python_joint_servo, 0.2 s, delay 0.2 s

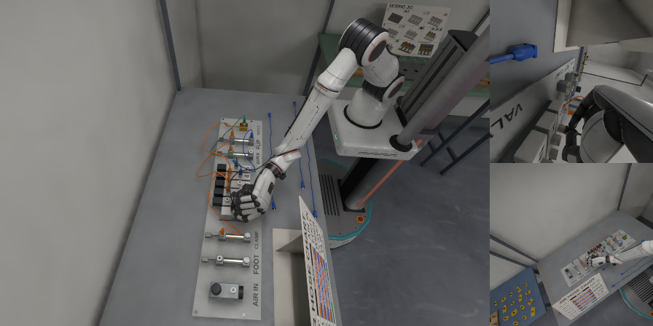R joints -37 44 115 -1 -61 -49, 616 456 75, 88 19 -44, -18 98 5, 0, tips 23 51 155, 26 78 158, 9 64 89, -15 62 80, -31 59 72. Torso joints 558. Base. Camera 597 859 903, -2 -60 -80, -100 -4 6
arm.servo_j([-0.651, 0.775, 2.006, -0.010, -1.056, -0.851])
arm.gripper.move(0.000)
arm.move_thumb(0.023, 0.051, 0.155)
arm.move_index(0.026, 0.078, 0.158)
arm.move_middle(0.009, 0.064, 0.089)
arm.move_ring(-0.015, 0.062, 0.080)
arm.move_little(-0.031, 0.059, 0.072)
torso.move(0.558)
base.move(0.000, 0.000, 0.000)

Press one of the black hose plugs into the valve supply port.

arm.servo_j([-0.656, 0.739, 2.039, -0.009, -1.046, -0.851])
arm.move_thumb(0.023, 0.050, 0.155)
arm.move_index(0.026, 0.079, 0.158)
arm.move_ring(-0.015, 0.061, 0.079)
arm.move_little(-0.030, 0.059, 0.073)
